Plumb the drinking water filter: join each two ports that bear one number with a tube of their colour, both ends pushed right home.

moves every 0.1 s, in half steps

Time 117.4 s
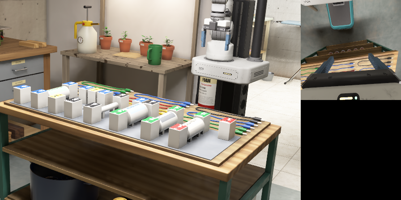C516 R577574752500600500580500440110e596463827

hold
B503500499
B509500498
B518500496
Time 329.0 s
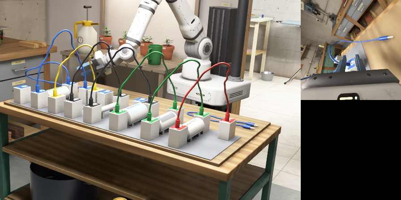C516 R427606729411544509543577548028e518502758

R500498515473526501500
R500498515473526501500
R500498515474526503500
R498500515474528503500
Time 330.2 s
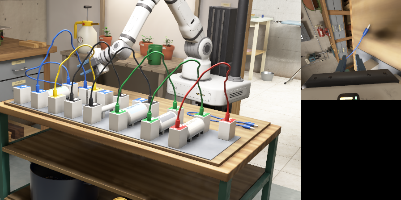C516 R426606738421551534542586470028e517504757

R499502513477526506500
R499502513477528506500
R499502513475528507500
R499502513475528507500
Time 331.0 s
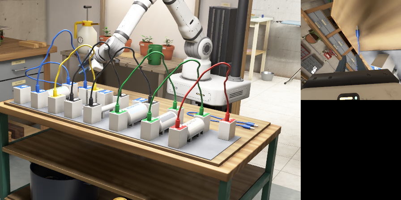C516 R426607743432558545516571432028e515505757

R499502511477530508500
R501502510479530508500
R501502512479530508500
R499502511477528508500
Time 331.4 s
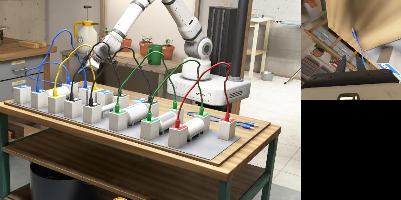C516 R425607745440562550492558419028e513506758

R499502511477528508500
R501502512479530506500
R501504510479532506500
R499504511479532508500
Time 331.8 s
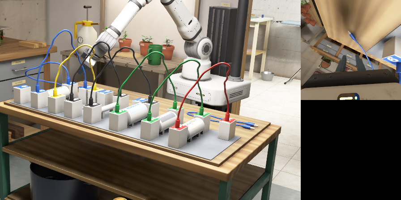C516 R425608748449568552471543415028e512506759

R501504510481530507500
R500502508481530507500
R500504508481532507500
R499504511481532507500
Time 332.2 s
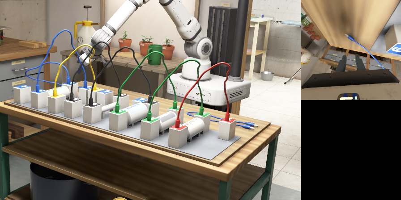C516 R425609750457573553449530419028e510507760

R501504510481532507500
R500502508481532507500
R500502508481532507500
R500504508481532507500
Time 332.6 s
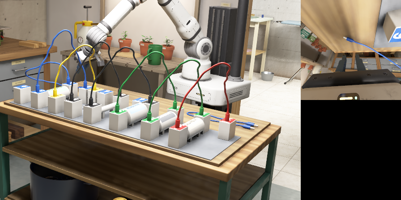C516 R425610751465578552432518429028e508507762

R500504508483532507500
R500504508483532507500
R500506508483532507500
R500504508483534505500
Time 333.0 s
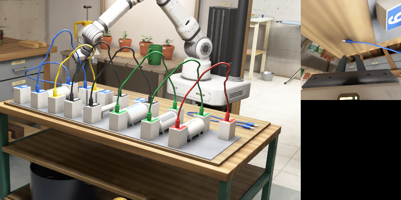C516 R425611753474583549415504448028e506508763

R500504508485534504500
R500506508485534504500
R500506506485534504500
R500506506485534504500
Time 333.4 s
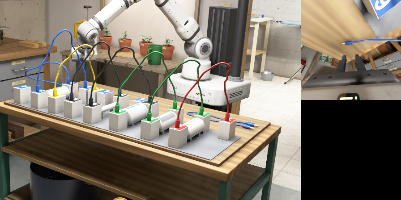C516 R425612755484588545404497471028e503509766

R500506506485534504500
R500504506485534504500
R500504506486534504500
R500506506486534502500
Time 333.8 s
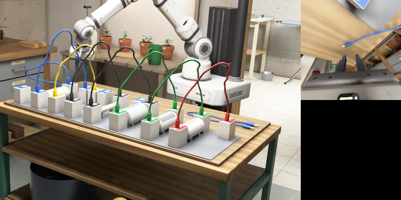C516 R425613756492592538400493497028e501510768

R499506504486536502500
R499506504488536501500
R502508506488534501500
R501508504487534499500
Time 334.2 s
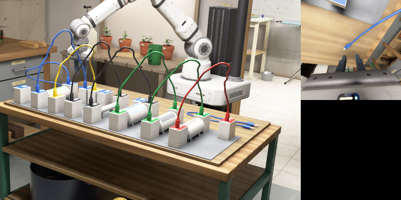C516 R425615757500595530403493524028e499511771

R499508504487536499500
R499508502487536499500
R501508502489536499500
R501506502491528498500
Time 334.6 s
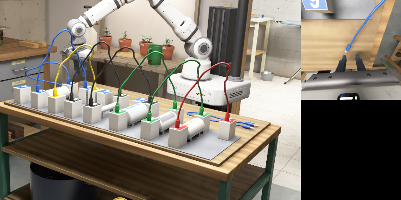C516 R425616757508597521413497549028e496512773

hold
hold
R502500499500500500500
hold
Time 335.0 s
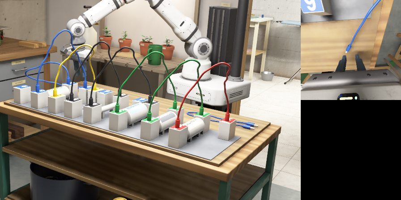C516 R425617757509598519414498552028e495513774

R501502502498508499500
R500504500493522498500
R500508500491532496500
R502510499489536497500
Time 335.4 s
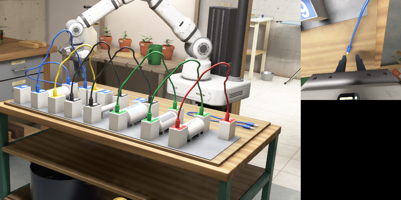C516 R425618757514598512424502565028e494514775

R501510498490536494500
R501508498490536494500
R501512498490532494500
R503518497493524496500
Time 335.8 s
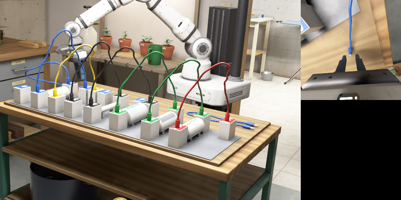C516 R425621757519598501443510582028e492516778

R501518498495516497500
R501514498
R502508499
R502502499500500500500
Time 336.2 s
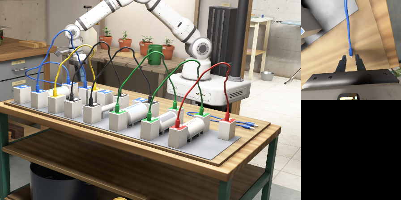C516 R426623756520598499447512584028e490517778

R500500500
hold
hold
R500508500505502497500
R499518498509502494500
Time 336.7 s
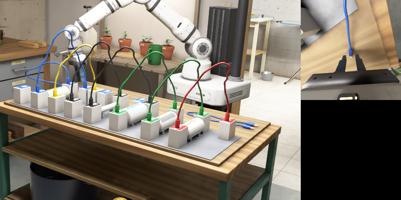C516 R426624756522598501448511585028e490518778

R501534496513504493500
R501540498514504492500
R504534499
R501522498
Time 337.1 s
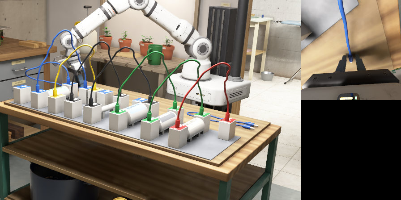C516 R426632756526596508450507586028e486524775

hold
R500502500
R500500500502500499472
hold
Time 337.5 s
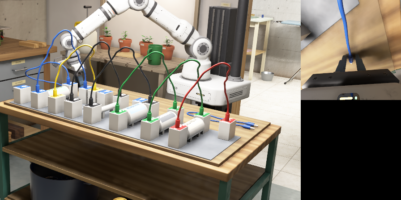C516 R426632756526596508450506586028e485525774

hold
hold
hold
hold
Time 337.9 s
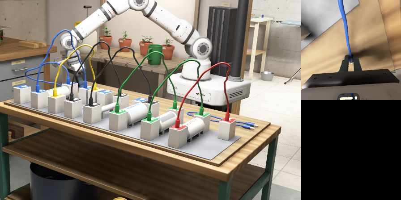C516 R426632756526596509450506587013e485525774

hold
R500494500
R498484501
R496458499499500502500
R491434496498500507500
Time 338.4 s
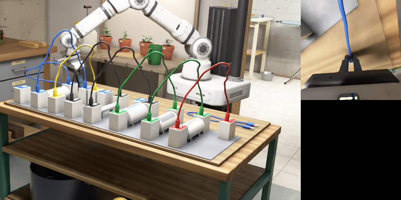C516 R425629756526596508450506586013e486523775

R479414485493498514500
R470408473490496517500
R461412463484494519500
R459424455477490516500
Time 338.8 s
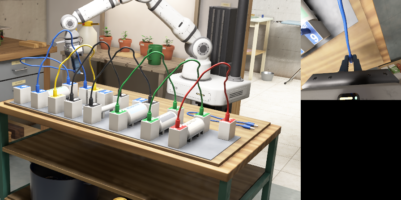C516 R420610750514599502447506585013e493515776

R458436451471486516500
R458448451469484514500
R458456451469484514500
R460460449469484514500
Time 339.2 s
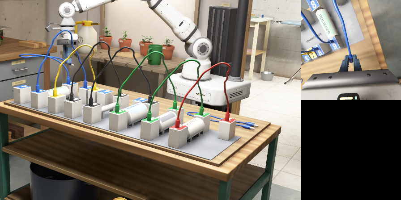C516 R411598740505598481437518576013e493514777

R457464445469482516500
R456468443470482518500
R454474444470482518500
R452478442470482518500
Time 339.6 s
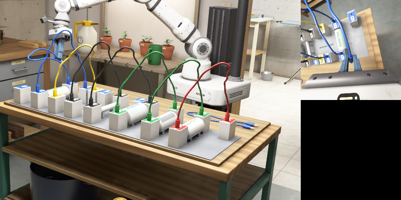C516 R401592728498592460425525562013e490517777

R451484440470482520500
R451488438471482522500
R451492438471482522500
R451498438473484522500
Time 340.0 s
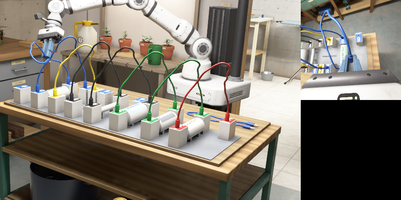C516 R391589715491580441414524545013e484526775

R451508438473486524500
R451514438473486524500
R451520440472486526500
R453528440472486526500
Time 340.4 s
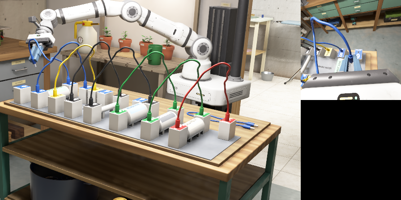C516 R381592701486565425406516531013e477541772

R457538445474490527500
R463546452476492525500
R472550464478494520500
R479550476485496514500
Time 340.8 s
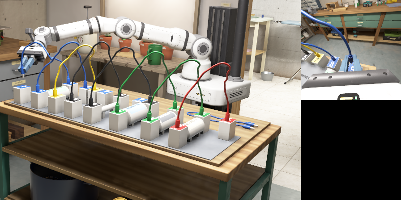C516 R373601691482548414403504523013e471560769

R491536490492498508500
R497520497
hold
hold
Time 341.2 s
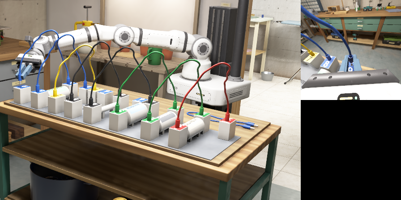C516 R371606690481544412402501522013e470567769

hold
R502498501
hold
hold
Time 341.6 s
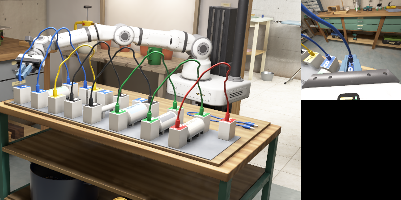C516 R371606690481544412402501522013e470566769

hold
hold
hold
R501502502
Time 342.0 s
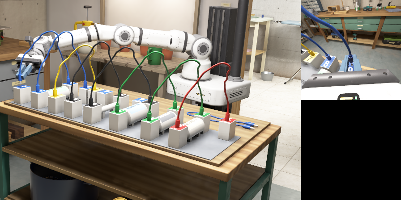C516 R372606690481544412402501522013e470566769

hold
hold
hold
hold
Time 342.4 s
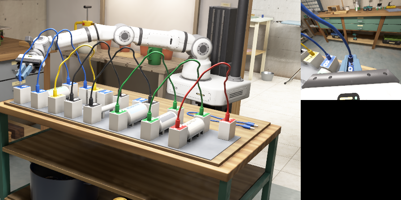C516 R372607690481544412402502522013e470566769

hold
hold
hold
hold
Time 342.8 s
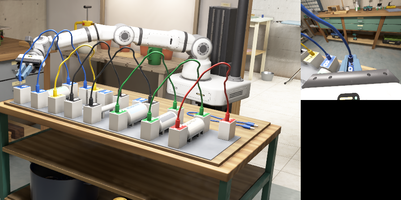C516 R371607690481544412402501522013e470566769

hold
R499504498
R499508496501500502500
R501516498
R500518500
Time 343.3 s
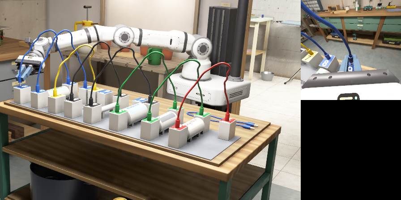C516 R372609689481545413402501522013e470567769

R500520500
R500522500
R500528500504500499500
R500540500508500498500
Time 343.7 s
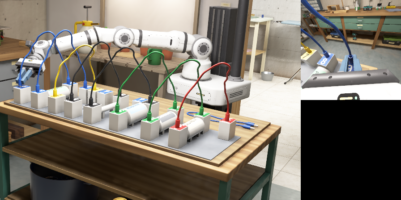C516 R371612689480545413402500522013e470570769

R501546502509500496500
R501556502511500495500
R501554502511500495500
R501546502
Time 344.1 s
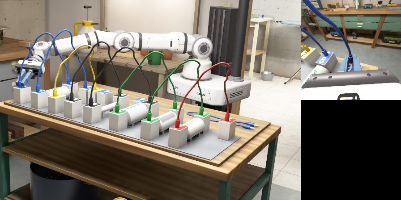C516 R371613689481546413402500522013e470575768

R501524502503500497500
R500502500498500499500
R500496500498500501500
hold
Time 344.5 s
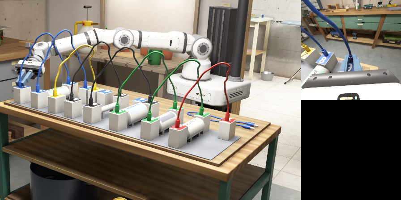C516 R371613689481545413402501522013e470570769

hold
hold
R500496500498500501515
hold
hold
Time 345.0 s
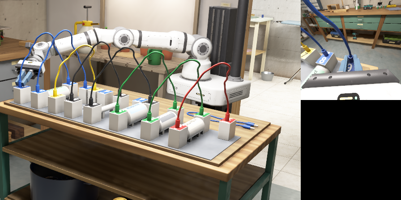C516 R371613689481544412402500522020e470570769

R500498500500500500500
hold
hold
R502498501
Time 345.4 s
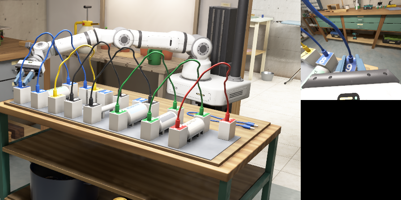C516 R371613689481544413402501522028e470570769

R502496506
R502492516
R507482535
R517468556505498503500
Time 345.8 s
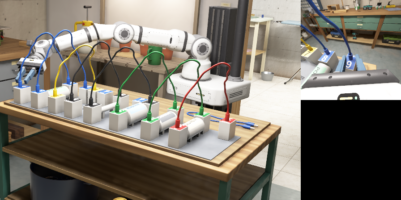C516 R372610694481545413402500522028e470564770

R529458571510496508500
R539454579515496510500
R555452576518492514500
R569452567521488515500
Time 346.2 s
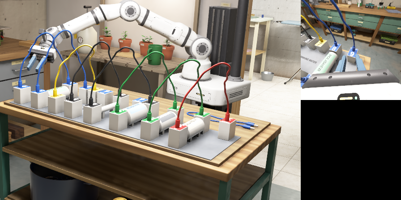C516 R382601711480552417402489517028e476538778

R582454553521484515500
R591458540521480515500
R600462525519478518500
R603466514519476518500
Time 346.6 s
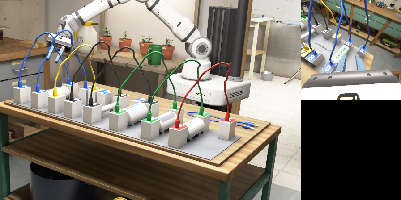C516 R401592718484560422403475501028e490516782

R604470504517472518500
R605474497517470518500
R603480491515470519500
R600482486513470519500
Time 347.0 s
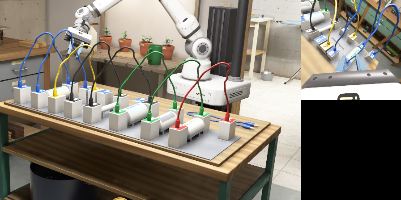C516 R423587718490567427410463478028e505502783

R595486483513468519500
R590490480511468518500
R589492479511468518500
R586492480509468518500
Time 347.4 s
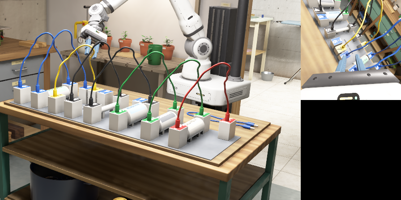C516 R443584714497572431424453455028e518494783

R583494478508466516500
R581496477508466516500
R579498477507466517500
R577498478505468517500
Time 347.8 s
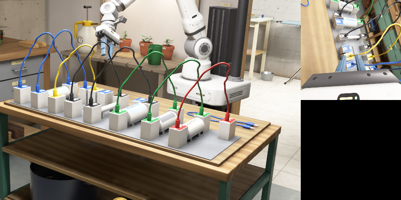C516 R460584710504575434444447436028e527489782

R574498476505468517500
R574500474506466515500
R572502475504466515500
R568502476504466515500
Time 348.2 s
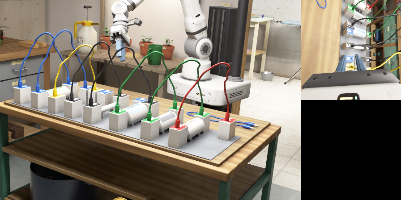C516 R475584705510578438468444424028e535486782

R569502478502466516500
R568502476502466516500
R568504476502466516500
R566504474502466514500
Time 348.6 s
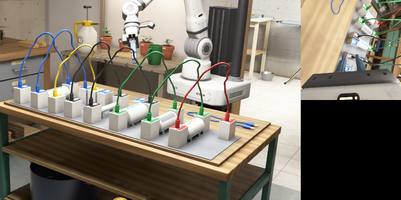C516 R490584700515581443495443418028e541485781

R564506475502464514500
R562506475502464514500
R562506475500466515500
R562508475500466515500
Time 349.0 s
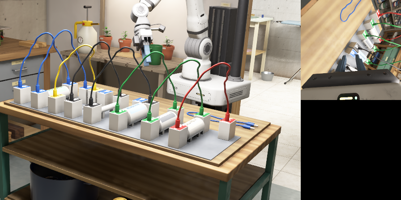C516 R503586694520583448522444420028e545484780

R562508475499466513500
R559508474499464513500
R559508474499464513500
R559508474497464513500
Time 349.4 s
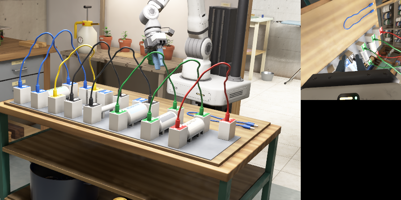C516 R516588689525585454548447430028e547484778

R557510475497466513500
R558510477497466513500
R557510475497464513500
R557510475497464511500
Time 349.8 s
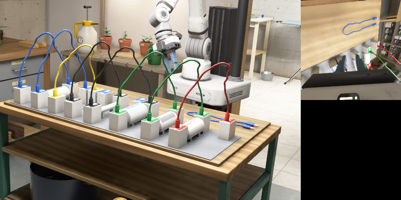C516 R529590684528587459569452446028e550485774

R557512475497464511500
R557512475497464511500
R555512473497466511500
R555514473497466511500
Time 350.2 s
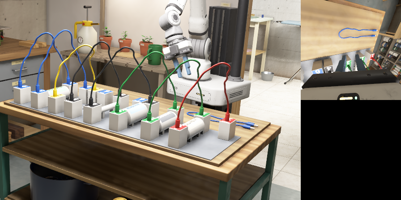C516 R541593678531588464585458467028e552486769

R555514473495464512500
R557514473495464512500
R557516473495464512500
R557516473494464510500
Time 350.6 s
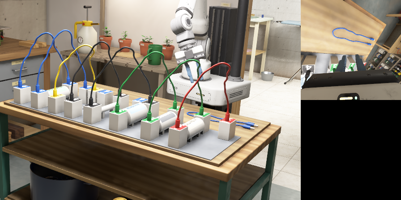C516 R553596673532590470593465493028e554488763

R555518473494464510500
R554518471492466510500
R556518471492466510500
R556518471492464510500
